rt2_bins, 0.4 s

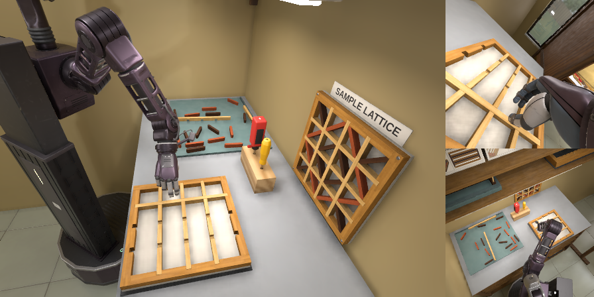R -53 -578 87, -2 0 -100, -81 -59 2, 19, tips 13 23 104, 20 55 105, 6 55 106, -9 34 55, -18 33 50. Base. Camera -418 -901 614, 72 33 -61, 45 -89 5

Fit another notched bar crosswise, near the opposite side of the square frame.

0 129 129 129 128 128 128 194 128 128 128 128 128 128 128 128 128 128 128 128 128 128 128 128 128 128
